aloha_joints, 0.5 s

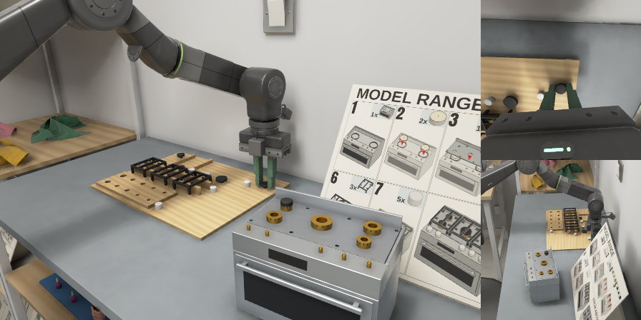R joints 18 74 38 0 69 -15, 725 -278 26, 0 0 -100, -5 -100 0, 21. Torso joints 482. Base. Camera 5 -650 393, 80 49 -36, 51 -86 -4
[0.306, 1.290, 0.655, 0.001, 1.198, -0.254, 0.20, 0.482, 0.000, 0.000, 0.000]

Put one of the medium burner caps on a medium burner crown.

[0.314, 1.198, 0.673, 0.002, 1.271, -0.263, 0.11, 0.482, 0.000, 0.000, 0.000]
